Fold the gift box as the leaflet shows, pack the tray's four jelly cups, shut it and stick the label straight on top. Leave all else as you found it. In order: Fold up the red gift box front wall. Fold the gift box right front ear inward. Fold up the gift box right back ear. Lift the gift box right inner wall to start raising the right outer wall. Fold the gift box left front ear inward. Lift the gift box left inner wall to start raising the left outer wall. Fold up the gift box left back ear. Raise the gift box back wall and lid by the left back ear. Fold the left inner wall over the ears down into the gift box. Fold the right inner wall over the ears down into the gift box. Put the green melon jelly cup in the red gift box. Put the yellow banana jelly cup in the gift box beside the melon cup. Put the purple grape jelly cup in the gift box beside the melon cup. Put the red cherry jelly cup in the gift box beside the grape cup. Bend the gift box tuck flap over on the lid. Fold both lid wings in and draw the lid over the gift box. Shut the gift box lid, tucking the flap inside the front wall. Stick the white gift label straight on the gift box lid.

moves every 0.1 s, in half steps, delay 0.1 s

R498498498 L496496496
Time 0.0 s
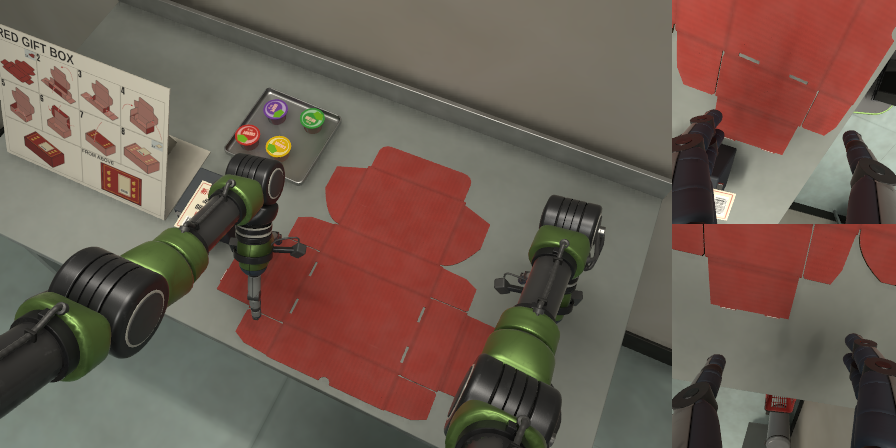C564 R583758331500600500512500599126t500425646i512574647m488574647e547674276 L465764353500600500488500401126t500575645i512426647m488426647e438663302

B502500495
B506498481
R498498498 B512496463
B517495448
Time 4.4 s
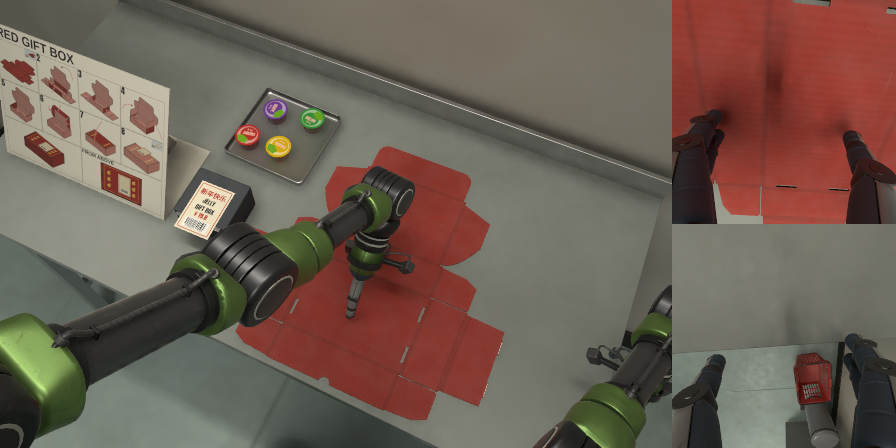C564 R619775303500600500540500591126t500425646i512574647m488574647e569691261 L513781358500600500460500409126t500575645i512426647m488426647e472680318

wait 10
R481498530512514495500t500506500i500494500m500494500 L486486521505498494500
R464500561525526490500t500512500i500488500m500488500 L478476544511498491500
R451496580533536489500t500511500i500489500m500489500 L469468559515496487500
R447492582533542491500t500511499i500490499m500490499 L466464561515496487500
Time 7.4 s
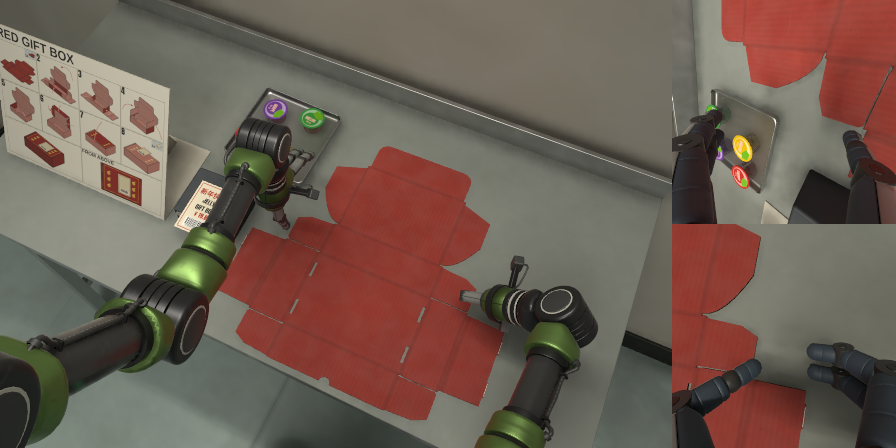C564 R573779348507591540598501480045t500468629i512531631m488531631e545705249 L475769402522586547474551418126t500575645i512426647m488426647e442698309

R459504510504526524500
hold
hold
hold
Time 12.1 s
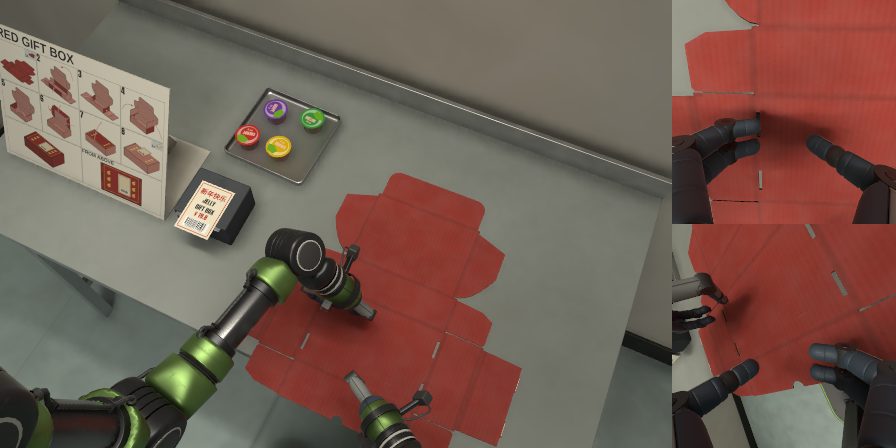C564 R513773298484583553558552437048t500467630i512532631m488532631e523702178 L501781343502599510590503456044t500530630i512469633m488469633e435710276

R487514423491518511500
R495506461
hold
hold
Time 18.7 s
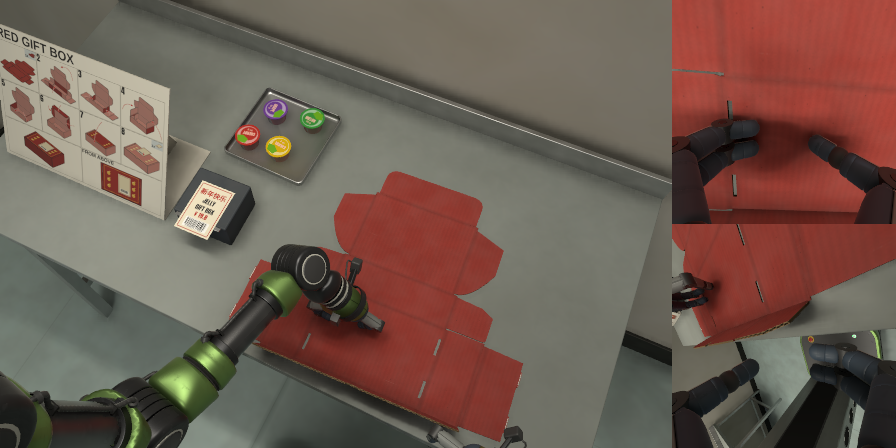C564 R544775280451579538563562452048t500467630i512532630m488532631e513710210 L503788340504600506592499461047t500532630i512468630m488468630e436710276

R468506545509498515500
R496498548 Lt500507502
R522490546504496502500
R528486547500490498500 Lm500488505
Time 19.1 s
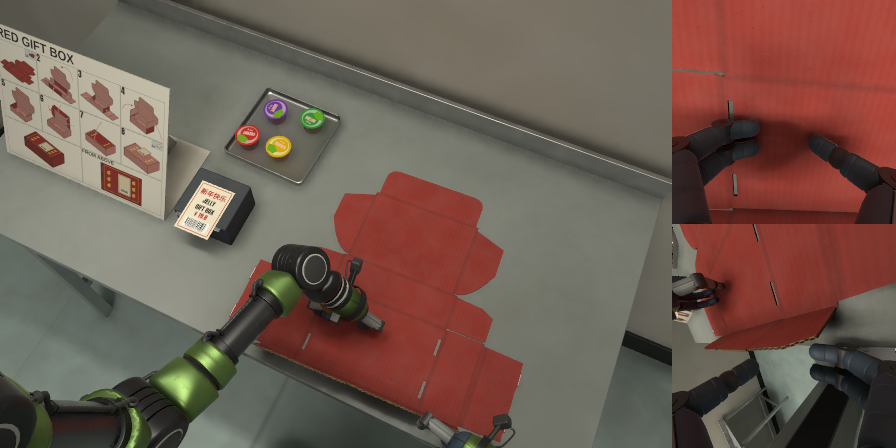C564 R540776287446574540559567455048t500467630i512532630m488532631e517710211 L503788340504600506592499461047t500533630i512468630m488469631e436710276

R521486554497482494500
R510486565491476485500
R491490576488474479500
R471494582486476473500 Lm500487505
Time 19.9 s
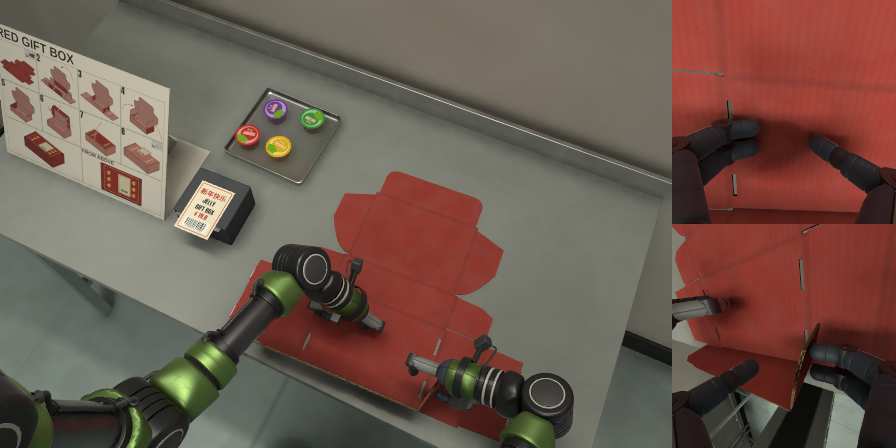C564 R537773309455587519580549465048t500467630i512533630m488532631e530711222 L503788340503600506592499461048t500533629i512468630m488468630e436710276

R436500514497498490500
R440500503 Lt500505502
R446502493m500498500 Lm500487505
R453502490
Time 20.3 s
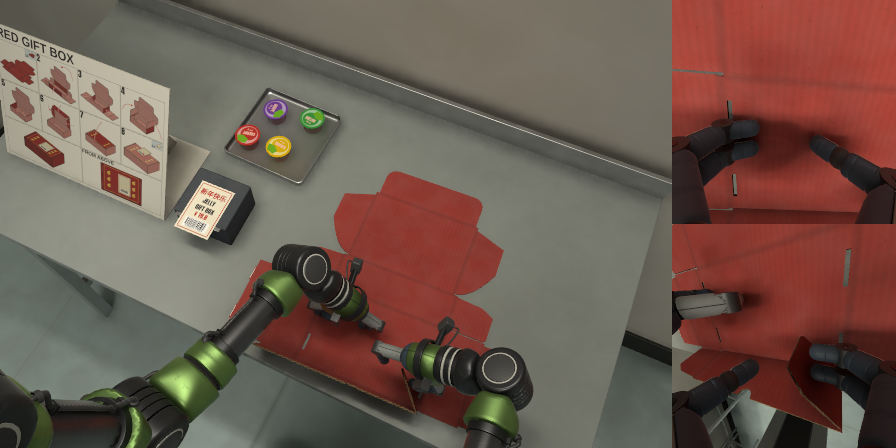C564 R525773313463592515585540466049t500467630i512532630m488533631e528711221 L503788340503600506592499461048t500534629i512468630m488468630e436710276

R467504489
R480502494
hold
hold
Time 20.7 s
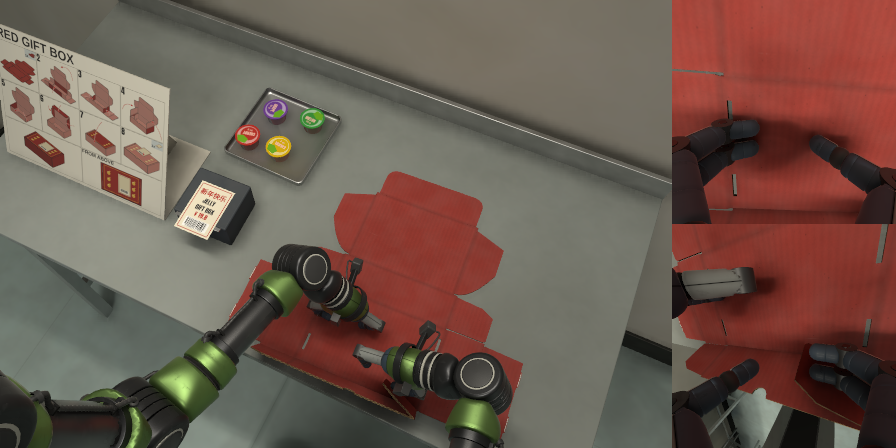C564 R518774311463591515585540466048t500467630i512532630m488532631e527711217 L503788340503600506592499461048t500534629i512468630m488468630e436710276

R520504506
R557508515 Lm500486505
R587514512498500498500
R599520493497500494500
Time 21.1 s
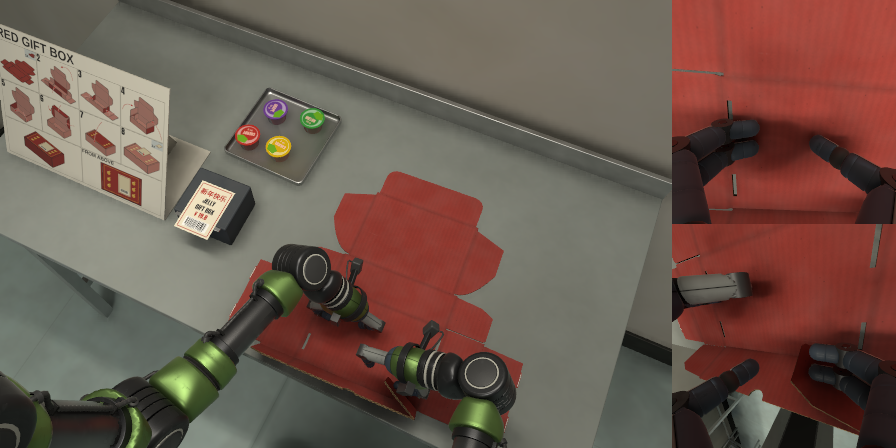C564 R522774312462591515585541466048t500467630i512532630m488531631e528711219 L503788340503600506592499461048t500534629i512468630m488468630e436710276

R597520493495500490500
R595514519493500485500
R594508551494500481500m500501500
R592508569492500479500 Lt500504503
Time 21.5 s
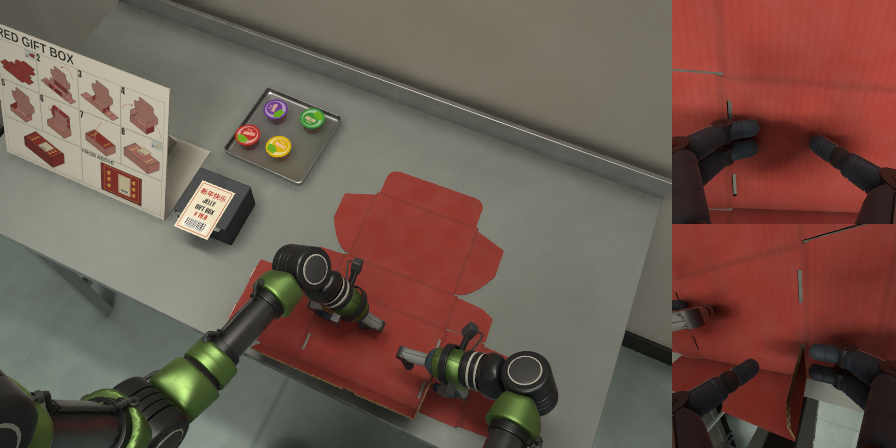C564 R540778312467593513586536465048t500467630i512532630m488531631e532711226 L503788340503600506592499461048t500533629i512468630m488468630e436710276

R589510578492500479500
R585512582492500479500
R579520583492500479500
R573530583492500479500
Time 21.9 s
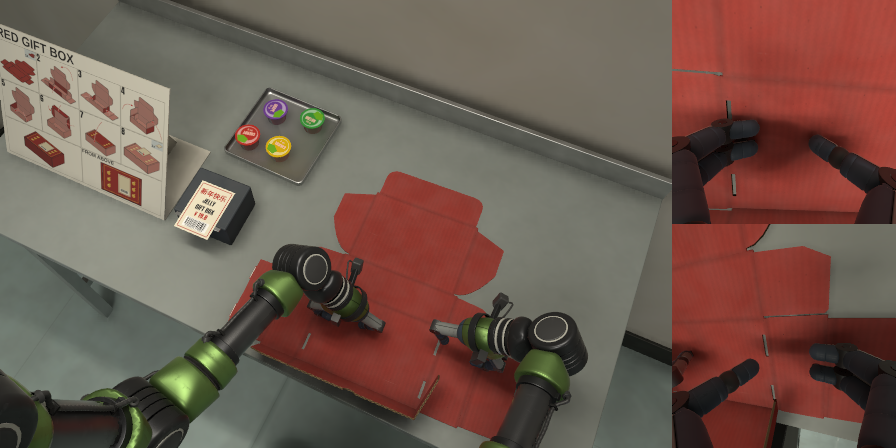C564 R557780325478597509590523463048t500467630i512532630m488532631e542707243 L504788340504600506592499460048t500533630i512468630m488467631e436710276

R554528567493500483500 Lt500505502
R531516539
R509506513 Lm500488505
hold
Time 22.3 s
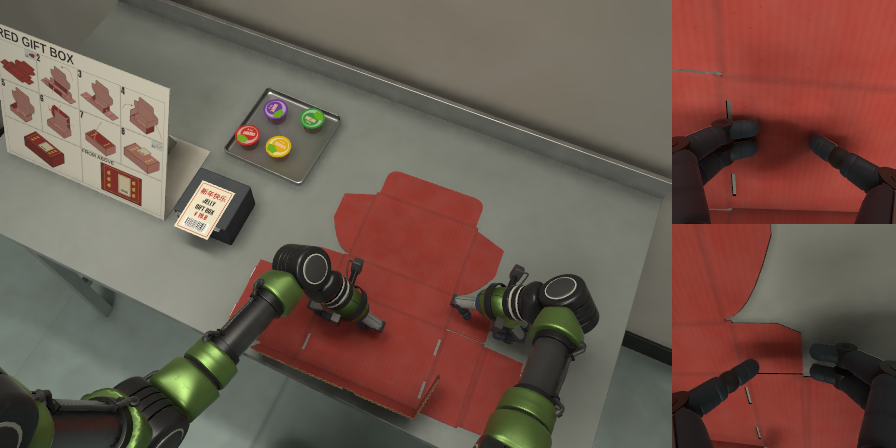C564 R568784338488599504592513463048t500467630i512532630m488532631e551699259 L504788340504600506592499460048t500533630i512468630m488467630e436710276

hold
hold
hold
R498500502
R498502504 Lt500505502
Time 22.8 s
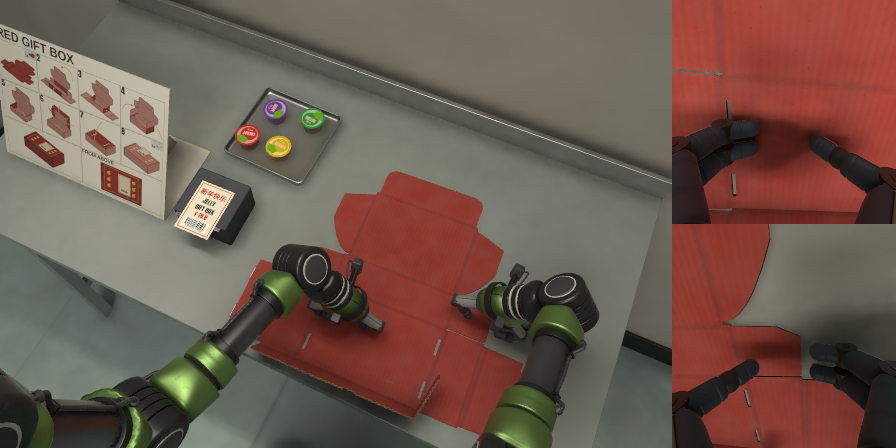C564 R568785338488599505592512463048t500467630i512532630m488532631e551699259 L504788340504600506592499460048t500533630i512468630m488467630e436710276

R498502504
hold
Lm500489505
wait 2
R500512500500500498500
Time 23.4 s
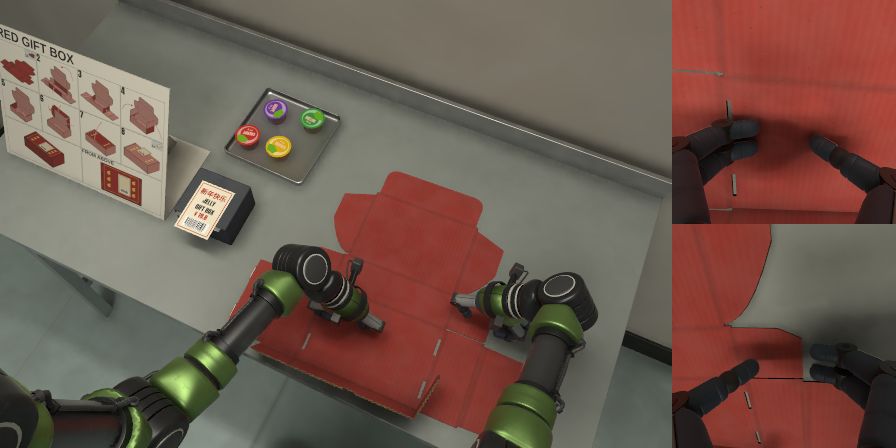C564 R568785338488599505592512463048t500467630i512532630m488532631e551699260 L504788340504600506592499460048t500533630i512468630m488467630e436710276

R498524500 L492518497
R494522501
R488510505
R483502507
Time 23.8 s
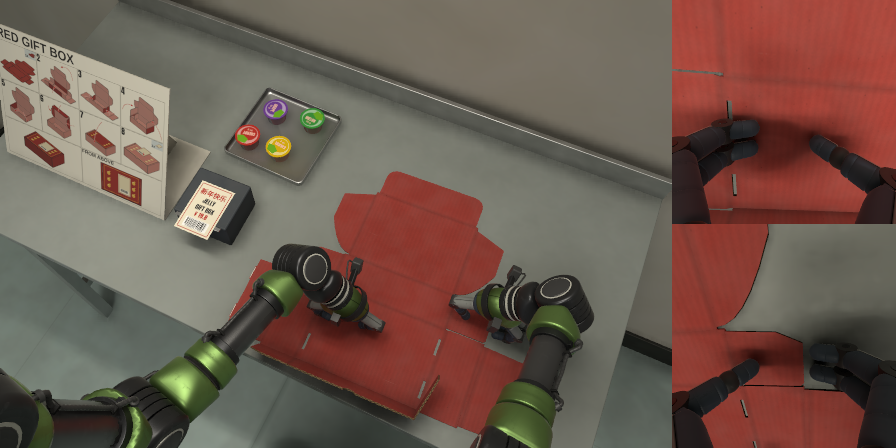C564 R568788339489599505592512463048t500467630i512532630m488532630e551698261 L503788340503600506592499460048t500534630i512468630m488468631e436710276

R482502504500500502500
R488498503505500512500
R494492501510500525500
R498488500513500531500m500498500 Lt500504502
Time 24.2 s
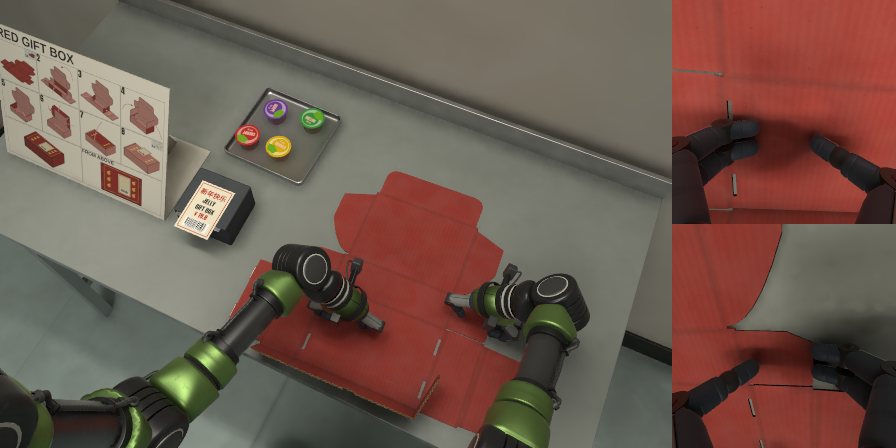C564 R565787339485599506591516463050t500467630i512534630m488534631e551698262 L503788340503600506592499460048t500534630i512468630m488468631e436710276

R498482500513500531500i500497500m500497500
R496480500508500521500
R494476501i500496500m500496500
R490470503502500504500i500495500m500495500
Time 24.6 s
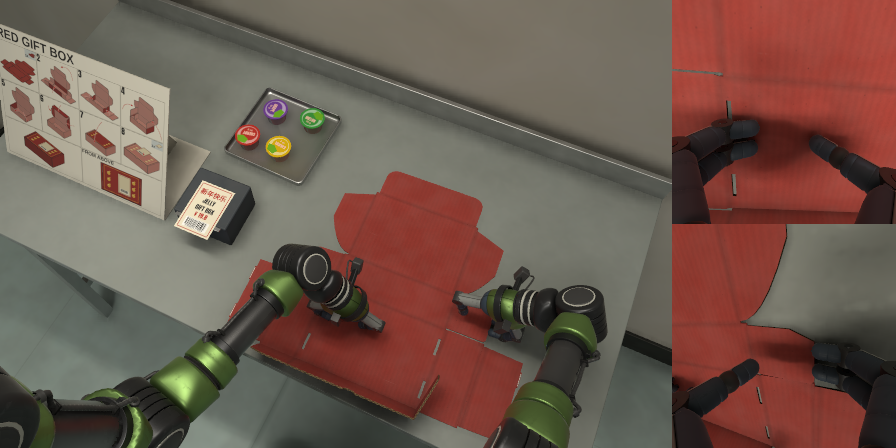C564 R565784339470595512588533464050t500467630i512535631m488535631e556696263 L503788340503600506592499460048t500533630i512468630m488467631e436710276

R484460505
R473450508498500498500i500494499m500494499 Lm500490505
R463444513497500494500
R448446517497500492500i500494499m500493499
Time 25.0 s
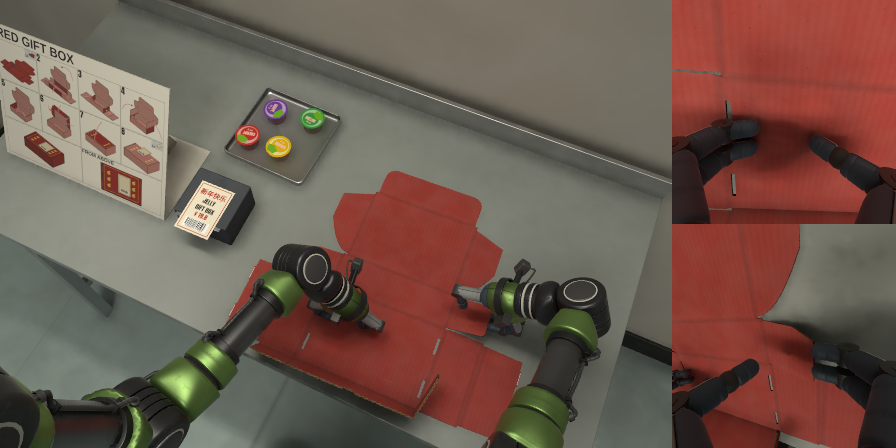C564 R563777340470595512588532464050t500467630i512534631m488534631e553699259 L503788340503600506592499461048t500533630i512468630m488467631e436710276

R436458522497500492500i500494499m500494499 Lm500491505
R427486528m500495499
R421514529498500498500
R423532527i500500502m500500502 Lm500491505
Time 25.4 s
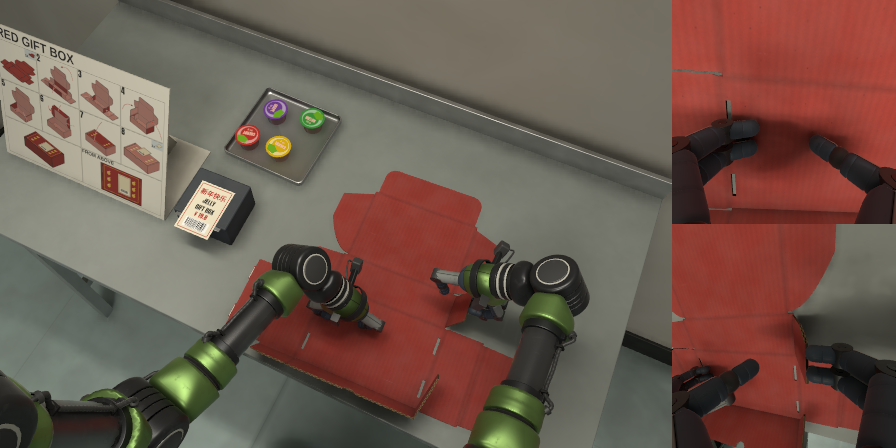C564 R553769345476596511589527463042t500467630i512526627m488527627e547702257 L503788340503600507592500461048t500533630i512468630m488467631e436710276

R429542526i500505505m500505505 Lm500492505
R440548521i500511508m500510508 Lt500504501
R450534524i500507503m500506502
R458530516i500505502
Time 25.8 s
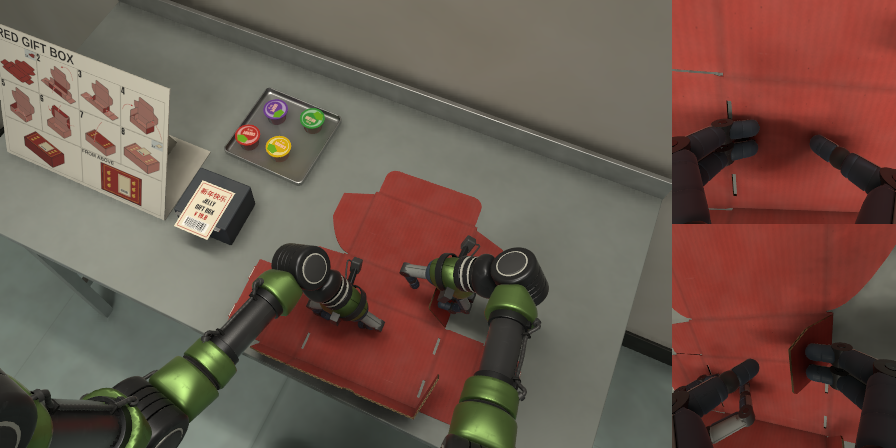C564 R541776349476597510589526463046t500467630i512530631m488530631e543701259 L503788340503600506592499461049t500534630i512468630m488467631e436710276

R469530511i500503500
R481520506 Lt500503502
R492510503i500500499
hold
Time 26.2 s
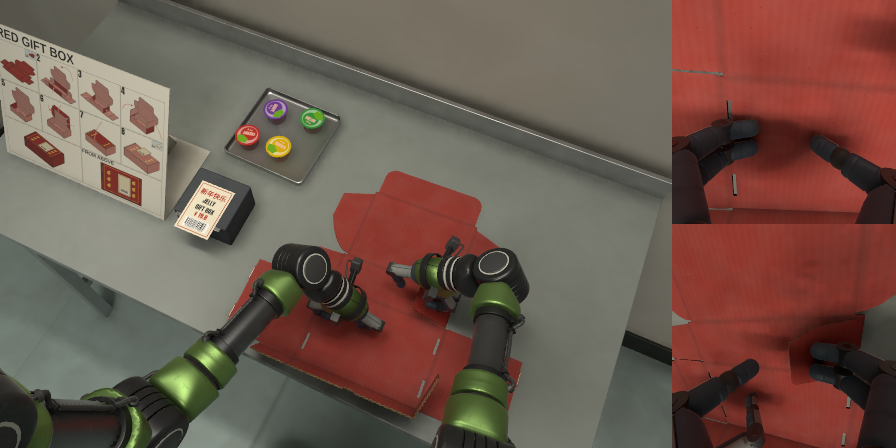C564 R536780351475596510589527464049t500467630i512534632m488532631e541700263 L503788340503600506592500461049t500534630i512468630m488467631e436710276

R500498498i500499499 Lt500502501m500491504
R513480491i500499499 Lm500492504
R526462484
R536450479i500499500
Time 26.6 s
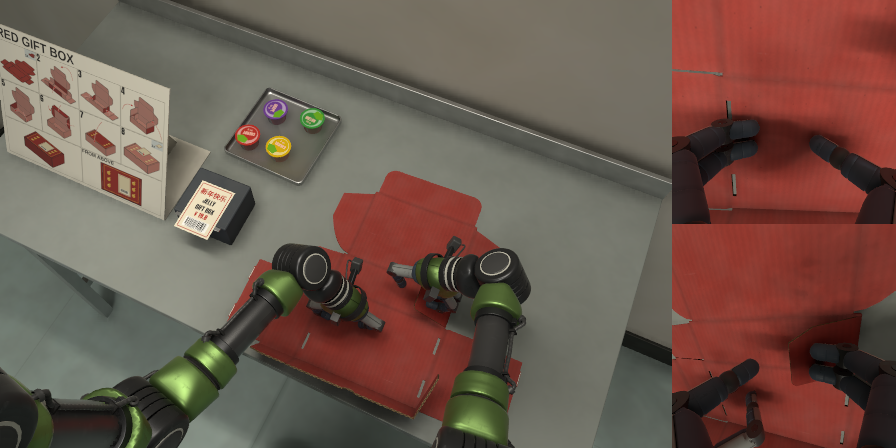C564 R537779351475596510589527463048t500467630i512533631m488532631e541700262 L503788340503600506592500461049t500534629i512468630m488467630e436710276

R540448476 Lt500502502
R543454470
R547464466
R550472462
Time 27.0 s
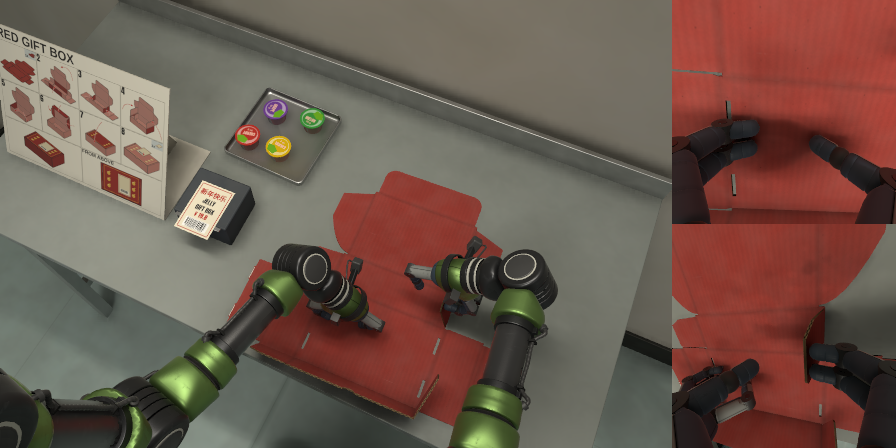C564 R544770346475596511589527464048t500467630i512532631m488532631e542703256 L503788340503600506592499461048t500533629i512468630m488467630e436710276

R550476460 Lm500493505
R553492445498500498500
R556508431497500494500 Lm500494505
R557522419495500491500
